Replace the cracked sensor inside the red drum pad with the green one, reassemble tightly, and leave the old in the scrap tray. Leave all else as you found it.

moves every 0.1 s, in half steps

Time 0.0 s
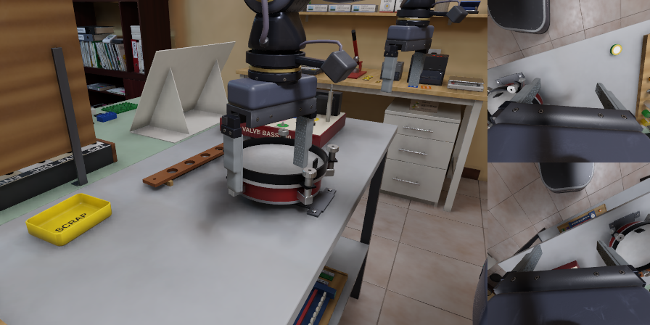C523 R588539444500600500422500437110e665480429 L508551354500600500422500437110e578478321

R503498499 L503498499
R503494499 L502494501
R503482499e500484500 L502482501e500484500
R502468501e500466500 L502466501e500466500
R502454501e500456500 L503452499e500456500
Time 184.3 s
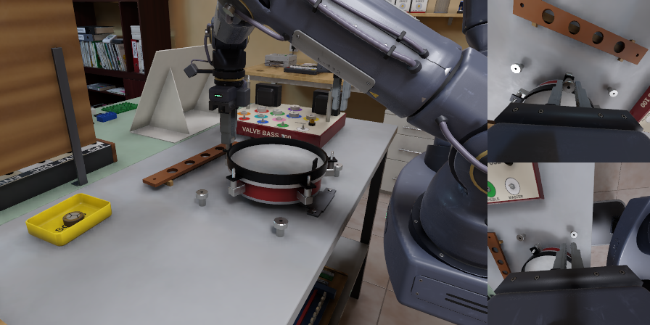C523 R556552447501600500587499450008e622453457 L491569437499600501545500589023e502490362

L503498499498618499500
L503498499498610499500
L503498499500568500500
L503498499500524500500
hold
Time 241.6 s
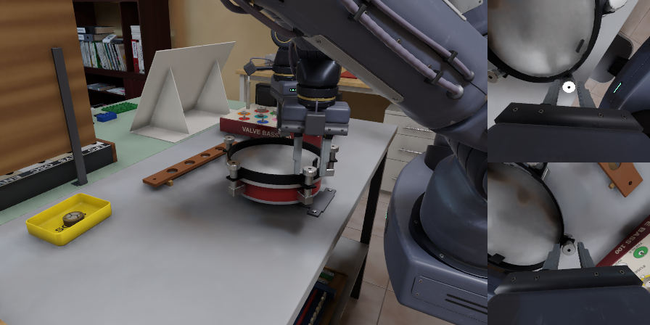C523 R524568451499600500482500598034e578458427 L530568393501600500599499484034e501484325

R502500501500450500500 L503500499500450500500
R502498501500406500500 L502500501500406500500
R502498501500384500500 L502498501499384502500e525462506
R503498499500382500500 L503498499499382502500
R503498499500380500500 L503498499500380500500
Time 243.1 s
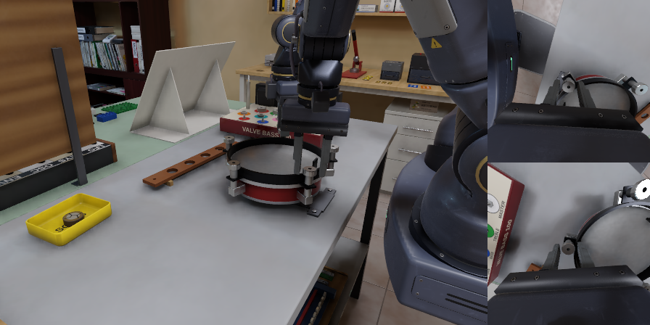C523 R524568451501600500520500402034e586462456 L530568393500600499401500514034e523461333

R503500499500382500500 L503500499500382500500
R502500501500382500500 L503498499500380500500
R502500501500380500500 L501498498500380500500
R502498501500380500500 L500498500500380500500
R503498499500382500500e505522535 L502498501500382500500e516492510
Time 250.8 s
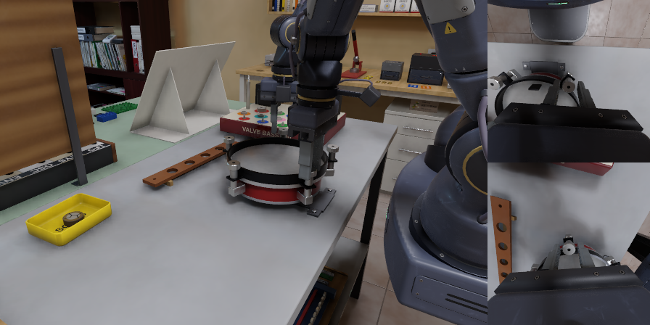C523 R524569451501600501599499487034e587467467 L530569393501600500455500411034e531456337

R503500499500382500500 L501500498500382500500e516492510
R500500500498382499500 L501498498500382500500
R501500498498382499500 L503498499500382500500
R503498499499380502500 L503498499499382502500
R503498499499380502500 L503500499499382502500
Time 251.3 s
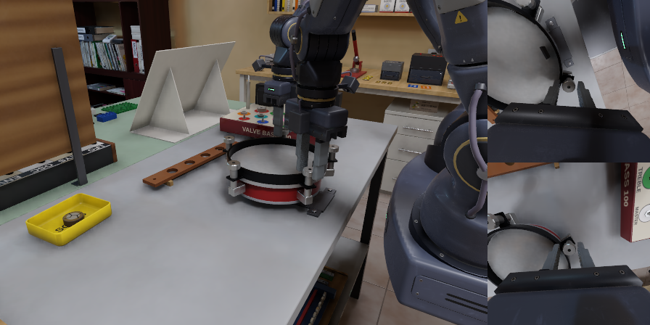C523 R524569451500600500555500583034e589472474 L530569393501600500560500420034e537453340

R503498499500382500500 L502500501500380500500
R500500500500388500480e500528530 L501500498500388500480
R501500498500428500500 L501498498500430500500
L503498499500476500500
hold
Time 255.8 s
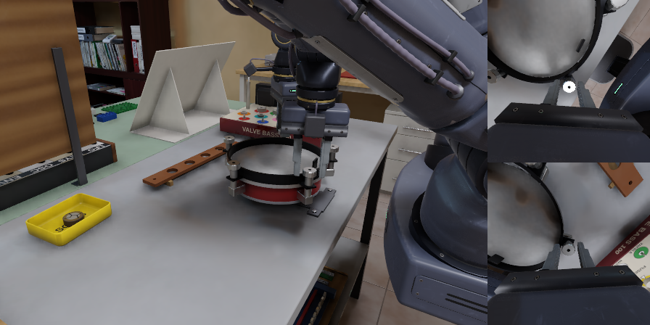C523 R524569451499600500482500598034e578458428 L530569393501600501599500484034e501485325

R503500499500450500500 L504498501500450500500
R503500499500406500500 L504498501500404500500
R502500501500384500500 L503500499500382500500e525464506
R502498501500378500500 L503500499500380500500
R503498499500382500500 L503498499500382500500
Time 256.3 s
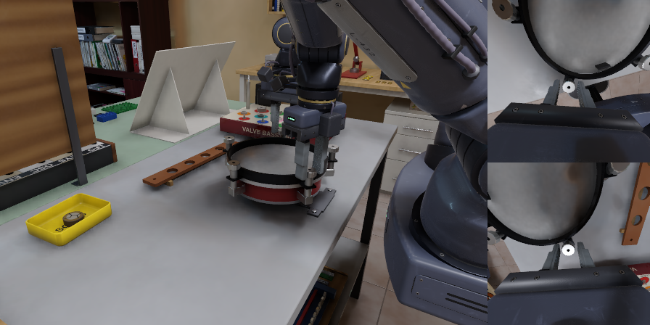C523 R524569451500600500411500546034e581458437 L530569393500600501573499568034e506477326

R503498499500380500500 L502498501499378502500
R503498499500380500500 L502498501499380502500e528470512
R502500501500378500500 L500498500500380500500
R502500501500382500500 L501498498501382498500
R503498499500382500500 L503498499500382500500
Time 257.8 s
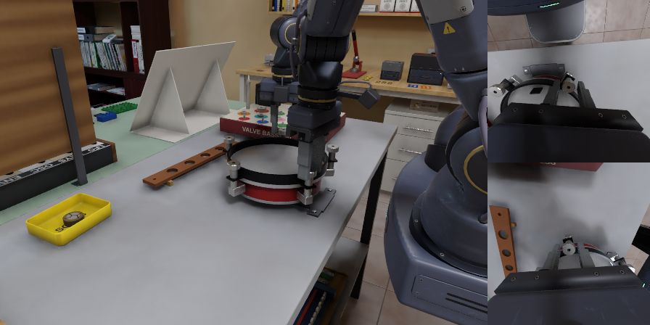C523 R524569451501600500597499475034e587466465 L530569393500600500444500417034e529457336

R501498498499382502500 L502500501500382500500
R503498499500380500500e507524536 L502500501500380500500
R503500499500382500500 L502498501500382500500
R500500500500382500500 L501498498500382500500
R501498498500380500500 L501498498500380500500
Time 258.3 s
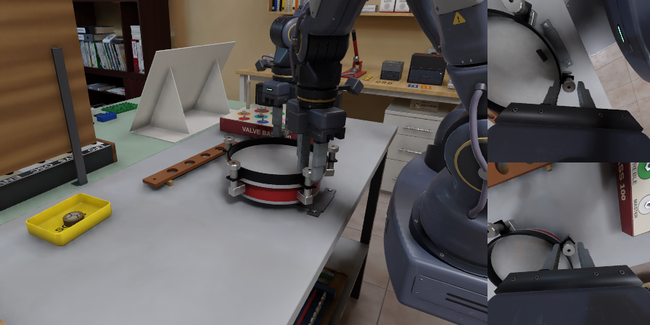C523 R524569451500600501564499577034e588472474 L530569393501600500551499414034e535454339

R503498499500382500500 L503498499500382500500
R503500499500382500500 L503498499500382500500
R503500499500388500480 L503500499499388502480e518494510
R501498498500428500500 L501500498499430502500
L501500498500474500500
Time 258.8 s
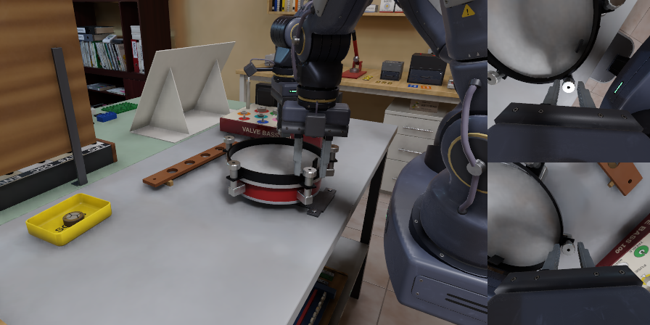C523 R524569451500600501483499599034e589477480 L530569393500600500599500483034e540452342

R501498498500496500500
hold
hold
R500500500500510500500 L503498499500508500500
R501500498500550500500 L503500499500550500500
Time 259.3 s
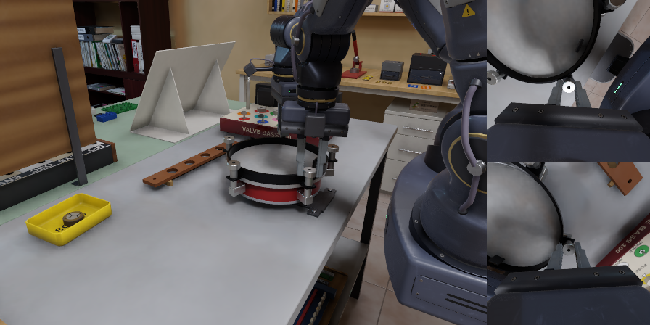C523 R524569451500600501489499599023e589477480 L530569393500600500598500478023e540452342

R503500499500594500500 L503500499500596500500
R503500499500618500500 L503500499500618500500
R503500499500618500500 L503500499500618500500
R501500498500618500500 L501500498500618500500
R501500498500622500500 L501500498500620500500
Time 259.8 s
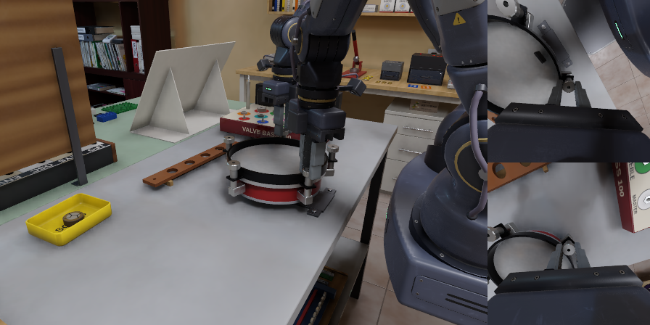C523 R524569452500600500583500556023e588471473 L530569393500600500526500403023e535454339

R501500498500620500500 L501500498501620498500e470514488
R501500498500618500500 L501500498501620498500
R501500498500620500500 L500500500500620500500
R501500498500618500500 L502500501500618500500
R501500498500620500500 L502500501500620500500
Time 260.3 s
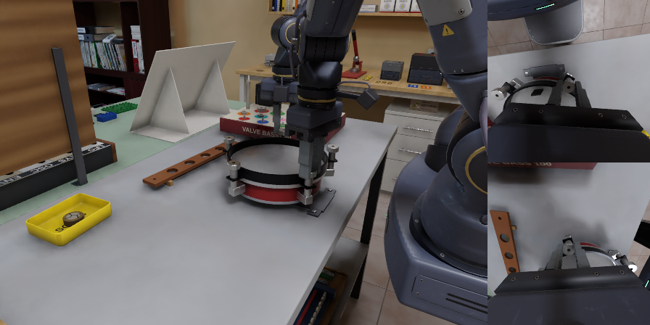C523 R524569452500600500586499450023e587466465 L530569393500600499424500435023e529457336

R501500498500620500500 L502500501500620500500e470518488
R501500498500620500500 L502500501500620500500
R499500497500620500500 L502500501500620500500
R499500497500618500500 L502500501500618500500
R499500497500618500500e491492476 L502500501500618500500
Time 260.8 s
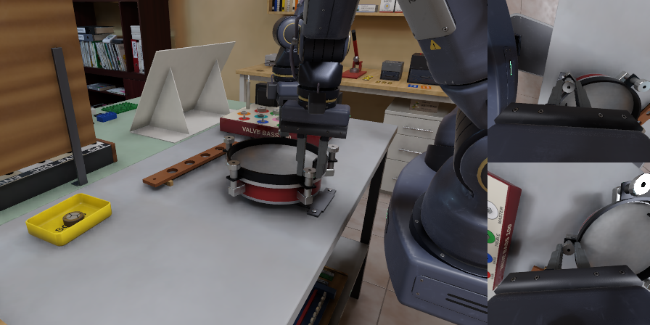C523 R524569451500600500493500400023e586462457 L530569393499600500408500539023e522462333

R499500497500618500500 L502500501500618500500
R498500499500622500500 L502500501500622500500
R498500499500618500500 L502500501500620500500e467530487
R500500500500620500500 L502500501500620500500
R500500500500618500500 L502500501500618500500
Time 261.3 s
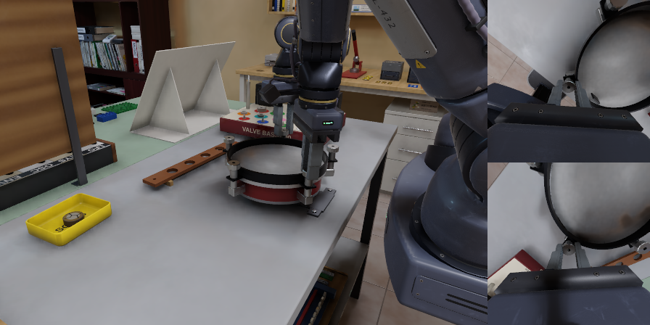C523 R524569451500600499407499464023e584459448 L530569393499600500497500600023e514468329

R500500500500620500500 L502500501500620500500
R500500500500618500500 L503500499500618500500
R500500500500620500500 L503500499500620500500e466540488
R500500500500618500500 L503500499500618500500
R500500500500620500500 L503500499500620500500
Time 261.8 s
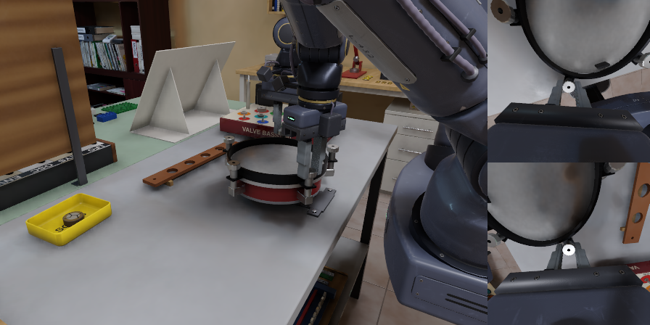C523 R524569451499600500427500568023e581458437 L530569393500600501588500547023e506477326

R500500500500622500500 L503500499500622500500
R502500501501610498500 L503500499500610500500e472542497
R502500501501570498500 L503498499500570500500
L502498501500526500500
R500500500500504500500
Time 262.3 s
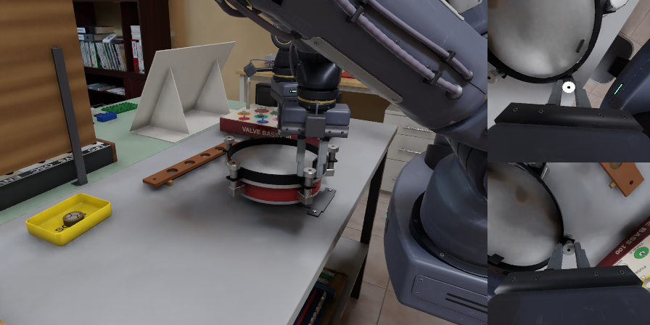C523 R524569451500600500483500599023e578458429 L530569393500600501599500484023e501485325

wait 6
R501500498500498500511 L502498501500500500511
hold
hold
hold
hold
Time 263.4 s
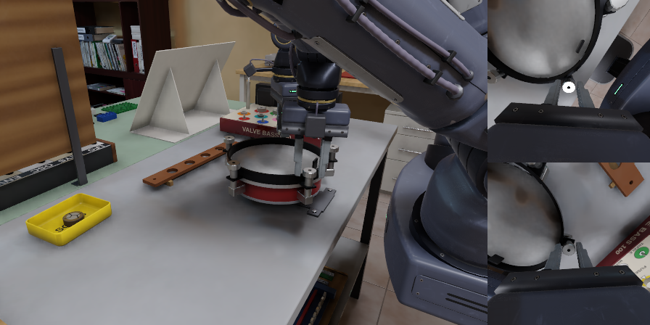C523 R524569451500600500483500599034e578458429 L530569393500600501599500484034e501485325

L502500501
R504498501500476500500 L502500501500476500500
R504498501500434500500 L503500499500434500500
R504498501500406500500 L503498499500406500500
R503500499500396500500 L504498501500396500500e523468508
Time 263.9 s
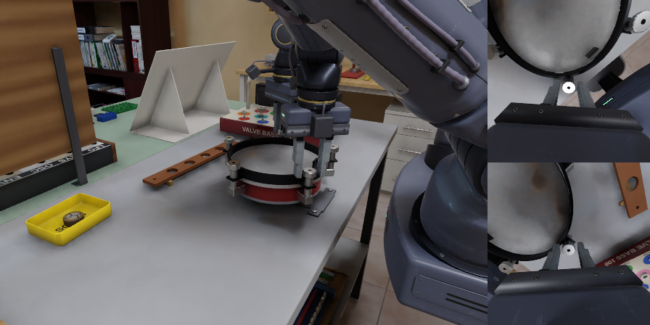C523 R524569451500600500444500583034e579458433 L530569393500600501597500525034e504480326

R501498498500420500480 L502498501500420500480
R500498500500462500500 L503498499500462500500
hold
L501500498
hold
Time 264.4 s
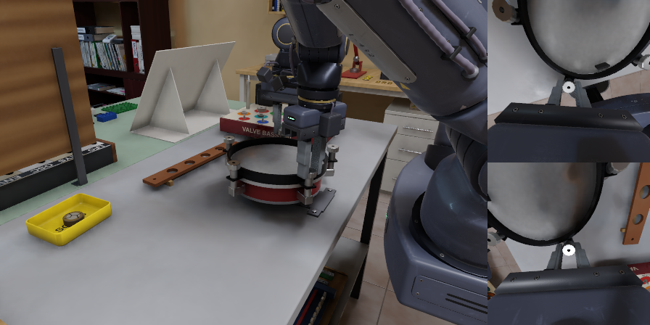C523 R524569451500600500418500557023e580458437 L530569393500600501581500558024e506477327

hold
R502498501499524502500 L504500501500524500500
R502498501499566502500 L504500501500564500500
R502498501502594501500 L504500501500594500500
R502498501502606501500 L502500501500608500500e470544496
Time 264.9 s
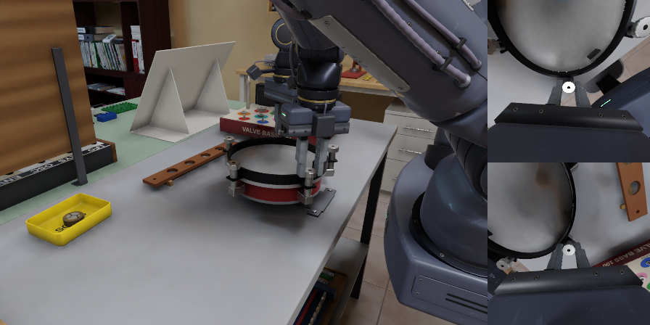C523 R524569451500600500455500590023e579458433 L530569393500600501599500513024e504481326

R502498501500582500500 L502500501500584500500
R502498501500544500500 L502500501500544500500
hold
hold
R502500501502504501510 L503500499500504500510
hold
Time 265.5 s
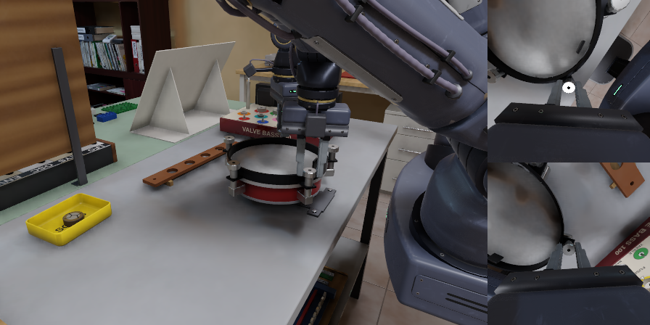C523 R524569451500600500482500598025e578458428 L530569394500600500599500485025e501485326

hold
R503498499500502500500
L502498501
hold
R502496501 L502496501
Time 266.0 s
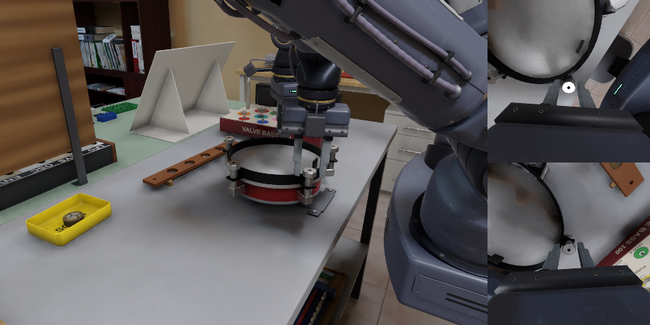C523 R524569451500600500483500599035e578458428 L530569393500600500599500484035e501485326

R502480501 L502482501
R502458501500498500500 L503462499500498500500
R508434501500484500500 L502440494500484500500
R516416501500470500540 L501424490500470500540
R534410505499460502540e580470527 L501416477500460500540
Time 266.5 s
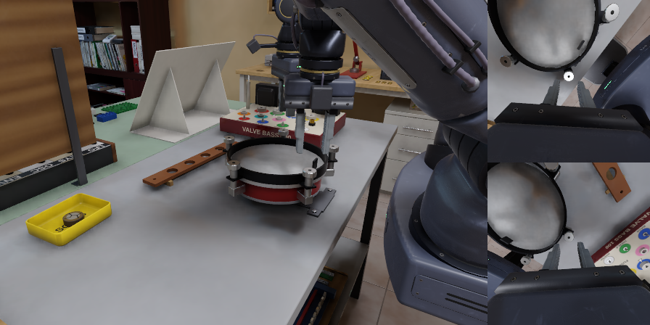C523 R526554452500600500468500595035e587453429 L530555392500600501600500499035e506478321

R556416510500456500540 L500416462500456500540
R575432515500456500540 L502426444500454500540e564466424
R583450518500458500537 L504442434498456499540e552486421
R575466515500464500500 L500460439498464499534e548494432
R562476510501472498500 L500472449498474499500
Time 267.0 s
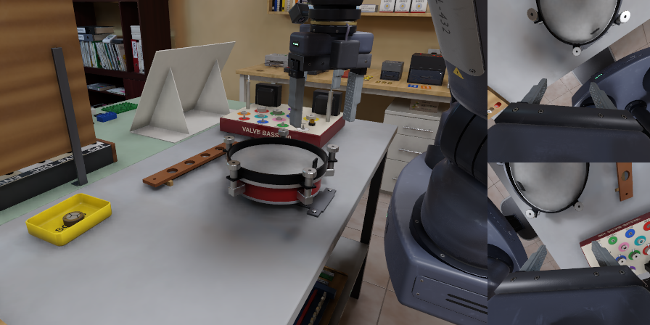C523 R545539456499600500435499576090e613447438 L530539377500600501593500536090e523470301

R542484508501482498500 L501484466500482500500
R526490505501490498500 L501490479500488500500
L501496490
R504498499 L501498496
R503498499500500500500
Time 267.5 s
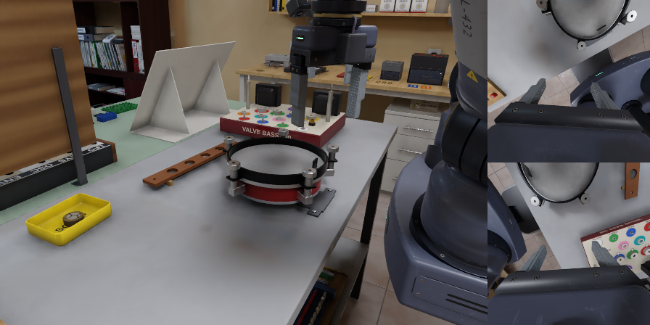C523 R550537457500600500430500572090e620447441 L530537373500600501591499542090e527471295

hold
R503500499
hold
hold
hold
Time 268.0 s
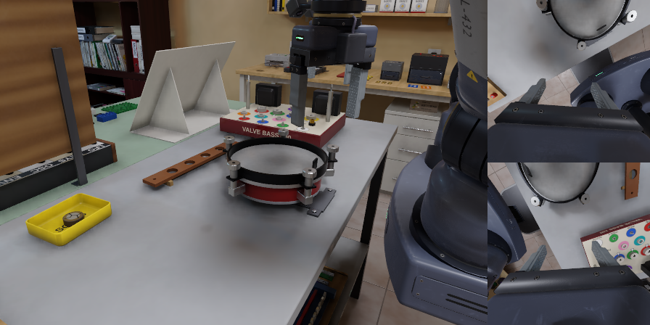C523 R550537456500600500430500572090e620447441 L530537373500600501591499542090e527471295

done
